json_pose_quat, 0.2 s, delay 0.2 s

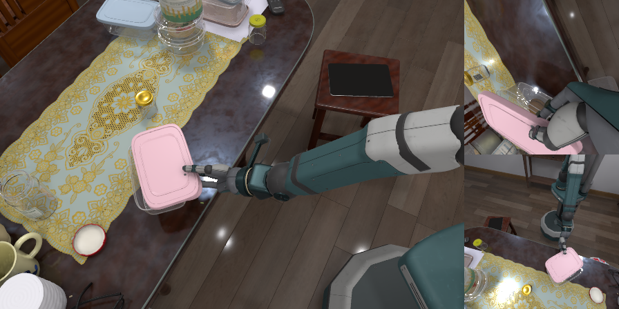R 440 586 97, 45 88 14, 18 7 -98, 0, tips 15 38 124, 21 50 125, 2 50 123. Camera 19 569 840, 50 -11 -86, -27 -96 -4
{"arm": {"position": [0.440, 0.586, 0.097], "rotation": [0.722, -0.645, 0.109, -0.225], "gripper": 0.000, "thumb": [0.015, 0.038, 0.124], "index": [0.021, 0.050, 0.125], "middle": [0.002, 0.050, 0.123]}}

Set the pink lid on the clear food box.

{"arm": {"position": [0.438, 0.587, 0.095], "rotation": [0.729, -0.637, 0.107, -0.226], "thumb": [0.021, 0.077, 0.101], "index": [0.018, 0.028, 0.112], "middle": [0.005, 0.040, 0.117]}}
